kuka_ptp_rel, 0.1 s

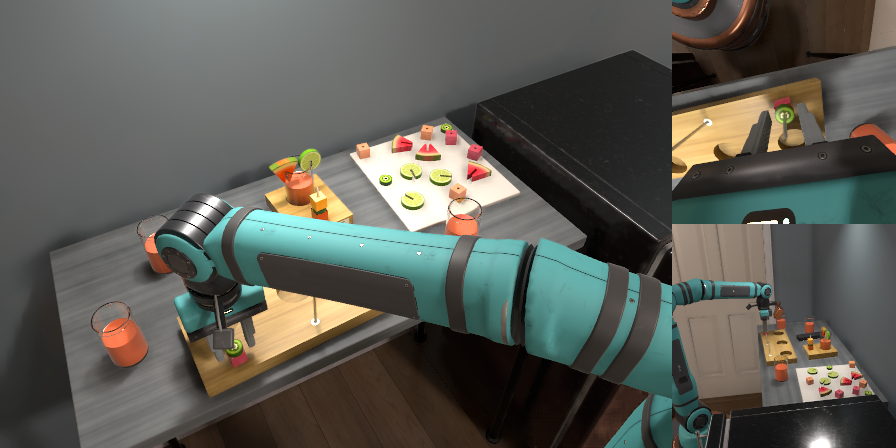R joints -48 -9 110 1 78 36, 397 375 945, -1 1 -100, -20 98 1, 38. Base. Camera -83 330 1625, 69 -18 -70, -29 -96 -5

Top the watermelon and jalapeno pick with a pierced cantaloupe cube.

PTP_REL {A1 0.00, A2 -0.14, A3 -1.33, A4 0.00, A5 1.48, A6 0.01}
